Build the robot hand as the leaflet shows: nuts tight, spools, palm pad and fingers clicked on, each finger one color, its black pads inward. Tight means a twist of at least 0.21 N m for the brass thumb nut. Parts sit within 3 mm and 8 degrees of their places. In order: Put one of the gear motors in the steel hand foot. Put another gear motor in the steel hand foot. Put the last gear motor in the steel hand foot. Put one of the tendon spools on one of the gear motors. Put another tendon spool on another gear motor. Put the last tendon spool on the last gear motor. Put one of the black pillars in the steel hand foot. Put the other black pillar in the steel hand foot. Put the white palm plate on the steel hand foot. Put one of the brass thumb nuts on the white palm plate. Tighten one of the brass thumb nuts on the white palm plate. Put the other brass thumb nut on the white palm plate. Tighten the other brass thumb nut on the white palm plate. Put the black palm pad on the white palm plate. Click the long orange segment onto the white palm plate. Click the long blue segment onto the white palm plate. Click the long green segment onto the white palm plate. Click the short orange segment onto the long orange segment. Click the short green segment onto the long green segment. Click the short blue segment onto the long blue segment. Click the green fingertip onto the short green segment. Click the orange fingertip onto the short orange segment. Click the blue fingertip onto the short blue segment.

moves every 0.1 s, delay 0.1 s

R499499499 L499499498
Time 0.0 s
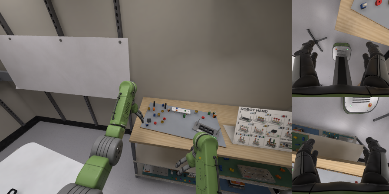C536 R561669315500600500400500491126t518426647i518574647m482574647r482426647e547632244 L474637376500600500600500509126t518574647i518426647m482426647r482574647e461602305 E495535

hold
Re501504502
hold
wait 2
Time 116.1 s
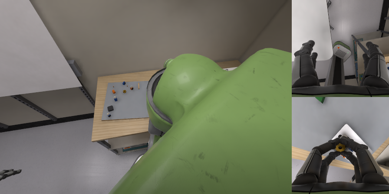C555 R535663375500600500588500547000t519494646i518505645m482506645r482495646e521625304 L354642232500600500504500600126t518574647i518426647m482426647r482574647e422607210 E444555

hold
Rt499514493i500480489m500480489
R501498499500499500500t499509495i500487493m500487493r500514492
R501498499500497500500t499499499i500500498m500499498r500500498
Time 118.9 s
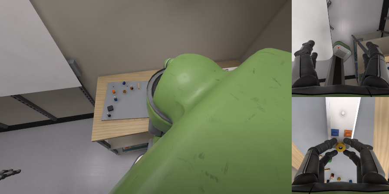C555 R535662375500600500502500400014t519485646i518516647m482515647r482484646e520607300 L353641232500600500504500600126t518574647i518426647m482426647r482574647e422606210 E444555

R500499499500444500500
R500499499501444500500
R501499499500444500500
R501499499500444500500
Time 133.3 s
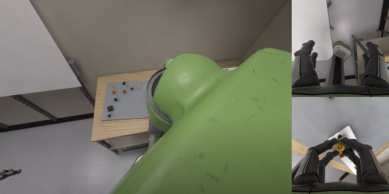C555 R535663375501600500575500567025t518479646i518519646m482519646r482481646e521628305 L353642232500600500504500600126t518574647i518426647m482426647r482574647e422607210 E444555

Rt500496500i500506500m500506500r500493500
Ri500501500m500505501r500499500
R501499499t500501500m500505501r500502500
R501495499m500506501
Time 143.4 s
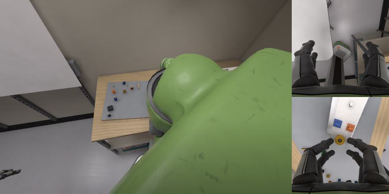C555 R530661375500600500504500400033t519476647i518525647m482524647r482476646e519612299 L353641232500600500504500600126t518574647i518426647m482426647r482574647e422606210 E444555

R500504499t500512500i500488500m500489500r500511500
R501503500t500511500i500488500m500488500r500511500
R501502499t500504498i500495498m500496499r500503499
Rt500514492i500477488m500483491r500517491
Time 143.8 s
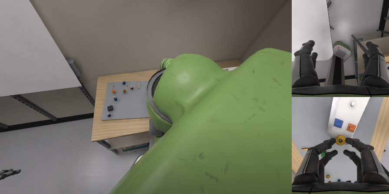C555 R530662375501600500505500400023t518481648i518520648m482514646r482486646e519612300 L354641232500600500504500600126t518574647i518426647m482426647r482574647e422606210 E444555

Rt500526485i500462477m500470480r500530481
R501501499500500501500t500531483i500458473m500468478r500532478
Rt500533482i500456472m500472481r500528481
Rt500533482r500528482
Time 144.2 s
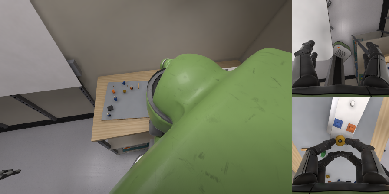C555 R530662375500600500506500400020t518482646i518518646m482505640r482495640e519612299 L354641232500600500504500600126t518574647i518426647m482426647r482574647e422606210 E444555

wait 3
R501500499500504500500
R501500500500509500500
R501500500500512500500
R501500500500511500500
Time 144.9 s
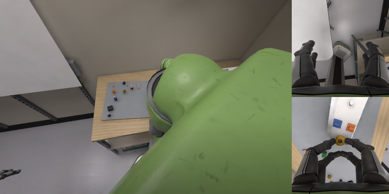C555 R530662375500600500498500400020t518482646i518518646m482505641r482495641e519613300 L354641232500600500504500600126t518574647i518426647m482426647r482574647e422606210 E444555

R501500500500507500500
hold
hold
R501500499500506500500
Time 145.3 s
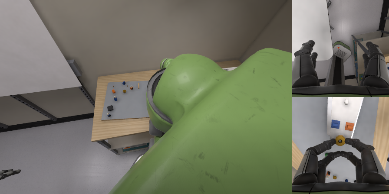C555 R530662375500600500490500401020t518482646i518518646m482505641r482495641e519613300 L354641232500600500504500600126t518574647i518426647m482426647r482574647e422606210 E444555

R501500500500511500500
R501500501500514501500
R501500501500513501500
R501500500500509500500
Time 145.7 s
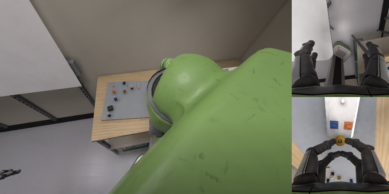C555 R530662376500600500476500403020t517482646i518518646m482505641r482495641e519614301 L354641232500600500504500600126t518574647i518426647m482426647r482574647e422606210 E444555

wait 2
Rt501526488i499464481m500478487r500522487
Rt500509497i500487496m500492497r500508497
Rt500499500i500500501m500501500r500499500
Rt500499500i500501500
Rt500499499i500501499m500501499r500499499
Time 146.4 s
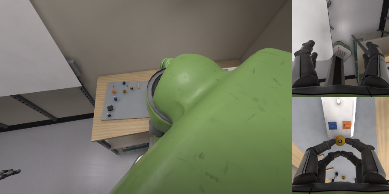C555 R530662376500600500471500404024t517480646i518520647m482507642r482494642e519614301 L353641232500600500504500600126t518574647i518426647m482426647r482574647e422606210 E444555

Rt500499499i500502499m500501499r500499499
Rt501495500i500505500m500508501r500492501
Rt501488500i500512500m500518504r500482504
Rt501486501i500513501m500522505r500477505
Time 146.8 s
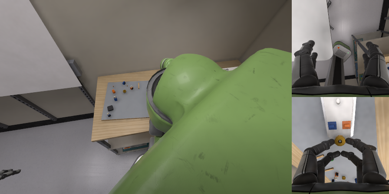C555 R530662376500600500470500404031t517476646i518523646m482512642r482489642e519614301 L353641232500600500504500600126t518574647i518426647m482426647r482574647e422606210 E444555

Rt501492500i500509500m500518503r500482503
Rt501497500m500511501r500489501
Rm500506501r500494501
hold
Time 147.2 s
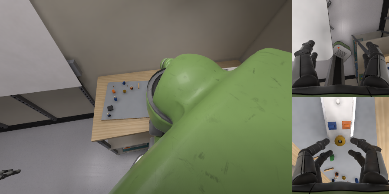C555 R530662376500600500470500405053t518465646i518534646m482532646r482468646e519614301 L353641232500600500504500600126t518574647i518426647m482426647r482574647e422606210 E444555

hold
hold
R500498499
R500496499
R501491499
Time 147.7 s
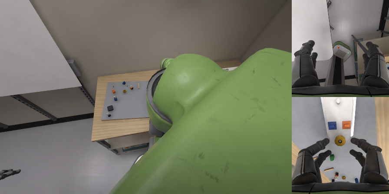C555 R530662376500600500470500405053t519465646i518534646m482534647r482466647e519614301 L353641232500600500504500600126t518574647i518426647m482426647r482574647e422606210 E444555

R499488499500499500500
R491495501500497500500
R479505504500493500500
R460511508500487500500
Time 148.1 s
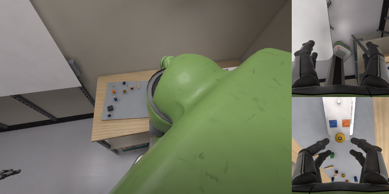C555 R527660377500600500473500404053t519465646i518534646m482534647r482466647e518613302 L353641232500600500504500600126t518574647i518426647m482426647r482574647e422606210 E444555

R444511511500482500500
R434511513500479501500
R430511514500478501500
R430511514501478501500
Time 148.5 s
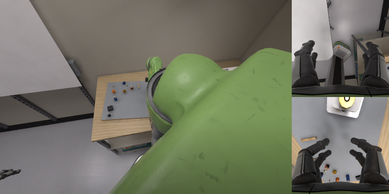C555 R503665382500600499500499400053t519465646i518534646m482534647r482466647e511615308 L353641232500600500504500600126t518574647i518426647m482426647r482574647e422606210 E444555

R431511514501477501500
R431510513501477501500
R431510514501477501500
R434510514501478502500
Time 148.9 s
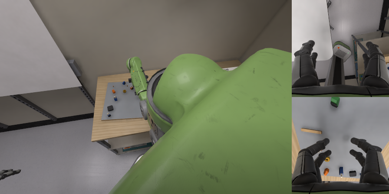C555 R473670388501600499534499406053t519465646i518534646m482534647r482466647e499614318 L354641232500600500504500600126t518574647i518426647m482426647r482574647e422606210 E444555

R439510513501480502500
R454510509501485501500
R470509505501490501500
R487505502
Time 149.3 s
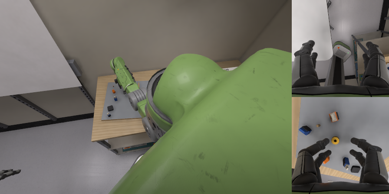C555 R450675392501600499557498418053t519465646i518534646m482534647r482466647e488610327 L354641232500600500504500600126t518574647i518426647m482426647r482574647e423606209 E444555

R497501500
hold
R501499499501500501500
R501499500
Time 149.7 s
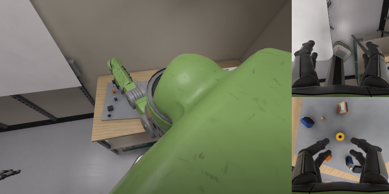C555 R448676393500600500559500419053t519465646i518534646m482534647r482466647e488610327 L354641232500600500504500600126t518574647i518426647m482426647r482574647e423606209 E444555

R501501500t500502500i500498500m500497500r500503500
R501509500t500508500i500492500m500492500r500508500
R502517500500499500500t500511500i500488500m500488500r500512500
R502518500t500511500i500488500m500488500r500512500
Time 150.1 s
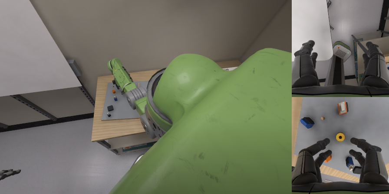C555 R448679393500600500559500419044t519470646i518530646m482530647r482470647e488611327 L354641232500600500504500600126t518574647i518426647m482426647r482574647e423606209 E444555

R502513500t500511500i500488500m500488500r500512500
R501506499t500501500i500498500m500497499r500503499
R500502499t500505498i500491497m500491497r500509497
Rt500511496i500482493m500484493r500516493
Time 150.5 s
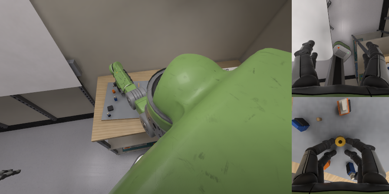C555 R448684394500600500559500419026t519479646i518521647m482518646r482482646e488613328 L354641232500600500504500600126t518574647i518426647m482426647r482574647e423606209 E444555

Rt500516494i500477490m500479491r500521491
hold
Rt500517494i500476491m500489496r500511496
R501498499
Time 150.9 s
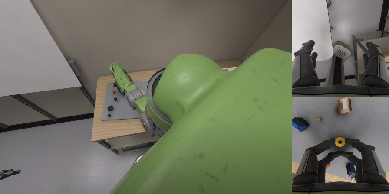C555 R448684394500600500559500419021t519481646i518518645m482506641r482494641e488613328 L354641232500600500504500600126t518574647i518426647m482426647r482574647e423606209 E444555

R501492499m500489495
R503485498i500476490r500511495
R510480496
R521480493
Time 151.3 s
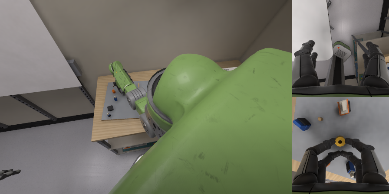C555 R449680393500600500559500419021t519481646i518518646m482506642r482494642e489612326 L354641232500600500504500600126t518574647i518426647m482426647r482574647e423606209 E444555

R539481489500499500500
R555482485500498500500
R564482482500498500500
R567481481499498499500
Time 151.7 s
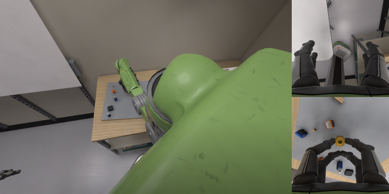C555 R467672389499600501561502421021t519481646i518518646m482506642r482494642e501615316 L354641232500600500504500600126t518574647i518426647m482426647r482574647e423606209 E444555

R568482481499498499500e527495474
R568482481499497499500
R568482481
R568483481499498499500
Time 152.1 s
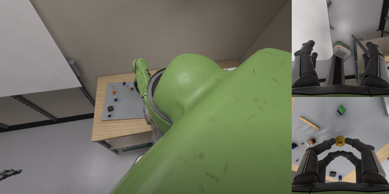C555 R492667382499600502563502422021t519481646i518518646m482506642r482494642e510615307 L354642232500600500504500600126t518574647i518426647m482426647r482574647e422607210 E444555

R568481481499498499500e516496484
R568481481499497499500e514501489
R568487481e513501492
R569493481499498499500e513500495
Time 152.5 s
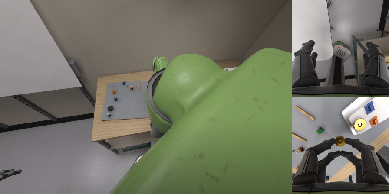C555 R524657374498600502566502425021t519481646i518518646m482506642r482494642e519613298 L354642232500600500504500600126t518574647i518426647m482426647r482574647e422606210 E444555

R569497481499498499500e513500498
R568499481499498499500
R566500481499498498500
R562500482499498498500
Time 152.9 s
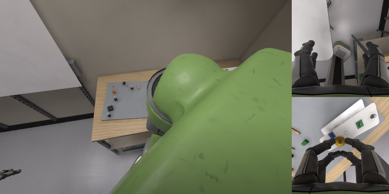C555 R552656366498600501568502427021t519481646i518518646m482506642r482494642e524612297 L353641232500600500504500600126t518574647i518426647m482426647r482574647e422606210 E444555

R547499487500498499500
R530499491
R515499495
R506499497
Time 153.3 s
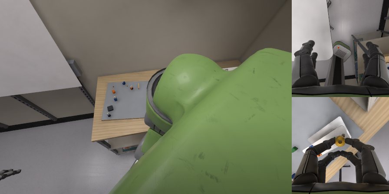C555 R569656361499600501570501428021t519481646i518518646m482506642r482494642e528611299 L353641232500600500504500600126t518574647i518426647m482426647r482574647e422606210 E444555

hold
hold
hold
hold
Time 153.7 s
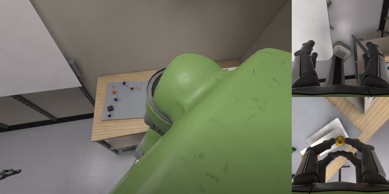C555 R570656361499600501570501428021t519481646i518518646m482506642r482494642e529611299 L353641232500600500504500600126t518574647i518426647m482426647r482574647e422606210 E444555

hold
R501500500
hold
R501499499
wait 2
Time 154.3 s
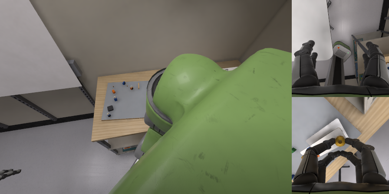C555 R570656361500600501570501428021t519481646i518518646m482506642r482494642e529611299 L353641232500600500504500600126t518574647i518426647m482426647r482574647e422606210 E444555

R500505498
R500510498
R500510498
R500508499
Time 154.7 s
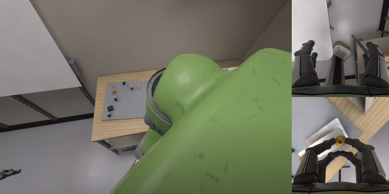C555 R570659361499600501570501428021t519481646i518518646m482506642r482494642e528612298 L353641232500600500504500600126t518574647i518426647m482426647r482574647e422606210 E444555

R500507499
R501506499
hold
hold
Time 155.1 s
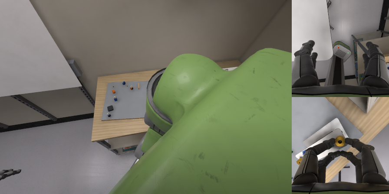C555 R570662361500600501570501428021t519481646i518518646m482506642r482494642e528614298 L353641232500600500504500600126t518574647i518426647m482426647r482574647e422606210 E444555

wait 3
Rt500509497i500487496m500494498r500506498
R500498498t500501500i500499500m500499500r500501500
R500497498t500499500i500501500m500501500r500499500
R501496499t500499500i500502500m500501500r500499500
R504494502t500499499i500502499m500502499r500498499
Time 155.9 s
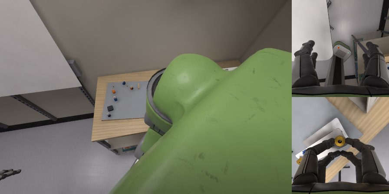C555 R570661361499600500570501428025t519479647i518520647m482507643r482493643e528613298 L353641232500600500504500600126t518574647i518426647m482426647r482574647e422606210 E444555

R507493505t500498500i500502500m500503500r500497500
R508495506t500497500i500503500m500503500r500497500
R508498506499499499500t500498500i500502500m500510502r500490502
R505500504499492499500t499500500m500511503r500489503
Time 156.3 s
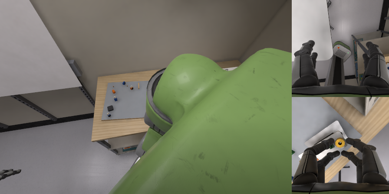C555 R573659363500600500570501428030t519476647i518522646m482510643r482490643e531612301 L353641232500600500504500600126t518574647i518426647m482426647r482574647e422606210 E444555

R502500501500486500500t500501500m500510503r500490503
R500500499501490500500m500507502r500493502
R500499498
R500499498500499500500
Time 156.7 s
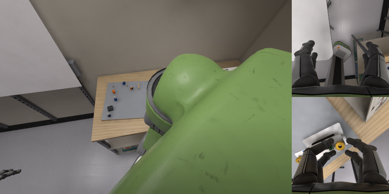C555 R573660364500600500579500438030t519477647i518523646m482522646r482478646e531611301 L353641232500600500504500600126t518574647i518426647m482426647r482574647e422606210 E444555

hold
hold
R501500500501502500500t500503500i500498500m500498500r500502500
R501501500501503500500t500505500i500496500m500496500r500504500
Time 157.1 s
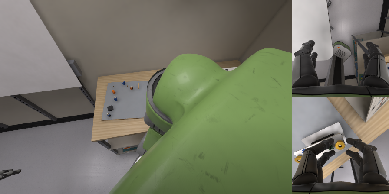C555 R573659364500600500579500439030t519477647i518523646m482523646r482477646e531611301 L353641232500600500504500600126t518574647i518426647m482426647r482574647e422606210 E444555

R500502499500503500500t500505500i500496500
R500502499500504500500t500505500i500496500m500496500r500504500
R501502499500504500500t500505500i500496500m500496500r500504500
R501501499500503500500t500505500i500496500m500496500r500504500
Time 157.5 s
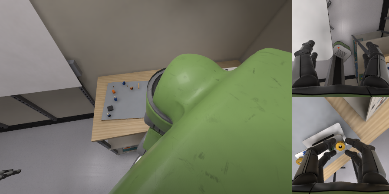C555 R573660364500600500575500434019t519484647i518519646m482518646r482482646e531612302 L353641232500600500504500600126t518574647i518426647m482426647r482574647e422606210 E444555

R501501499500503500500t500505500i500496500m500496500r500504500
R500502499500507500500t500505500i500496500m500496500r500504500
R500501499500526500500t500505500i500496500m500496500r500504500
R500500499500545500500t500505500i500496500m500496500r500504500
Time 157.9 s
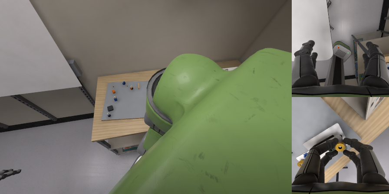C555 R573661364500600500571500430009t519489647i518514646m482514646r482486646e531613302 L353641232500600500504500600126t518574647i518426647m482426647r482574647e422606210 E444555

R501500499501555500500t500505500i500496500m500496500r500504500
R501500499501557500500t499500500i500496500m500496500r500504500
R501499499500557500500t500499500i500495500m500501500r500499500
R501499499500557500500i500495500
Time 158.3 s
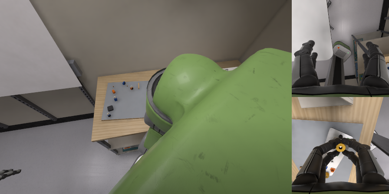C555 R573661364500600501494501400000t518493647i518509646m482511647r482491646e531618302 L353641232500600500504500600126t518574647i518426647m482426647r482574647e422606210 E444555

R501500499500557500500t500501499i500498500m500499499r500499500
R500500499500557501500t500507497i500492496m500489496r500509497
R500500499500557501500t500513494i500486492m500480492r500518492e501504502
R500499500500557500500t500517492i500480488m500476488r500523489
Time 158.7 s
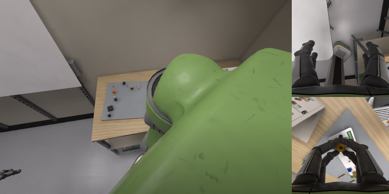C555 R573661364500600500421500438000t519494646i518506646m482511646r482491646e532621303 L353641232500600500504500600126t518574647i518426647m482426647r482574647e422606210 E444555

R500499500500557500500e500500502
R500499500500557500500r500519490e500499501
R501499500500556500500m500479490r500519490e500498501
R501498500500557500500e500499501
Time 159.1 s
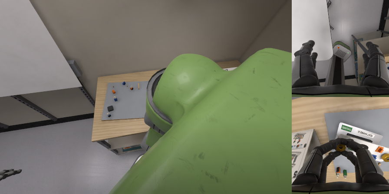C555 R573662364500600500402501518000t519497645i518504645m482507645r482495645e532622303 L353642232500600500504500600126t518574647i518426647m482426647r482574647e422607210 E444555

R500498500501557500500e500499501
R500498500501557500500i500481490e500499501
R501498500500556500500r500519490e501499501
R501499501500557500500m500481490e501499502
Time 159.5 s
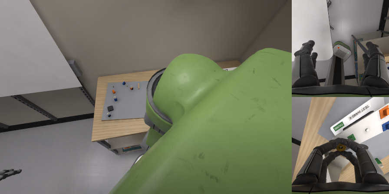C555 R573662364500600499448501585000t519496646i518504645m482505645r482495645e532622304 L353642232500600500504500600126t518574647i518426647m482426647r482574647e422607210 E444555

R501499501501557500500t499514492e500500501
R501499500501557500500t499515492e500500501
R502499500500557500500e500500501
R502499500500557500500e500499501
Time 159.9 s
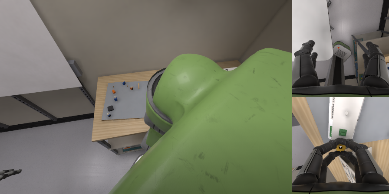C555 R573662364500600500519500598000t519496646i518503645m482505645r482494645e532622304 L353642232500600500504500600126t518574647i518426647m482426647r482574647e422607210 E444555

R502499500500557500500
R502499500501557500500
R502499500501557500500i500481489r500520489
R502499499500553500500
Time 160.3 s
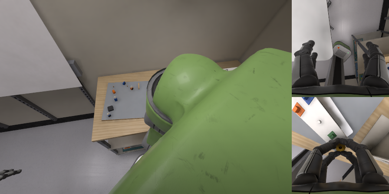C555 R573662364500600500591500541000t519494647i518504645m482505645r482494645e533625304 L353642232500600500504500600126t518574647i518426647m482426647r482574647e422607210 E444555

R502499499500533500500
R502499499500512499500
hold
hold
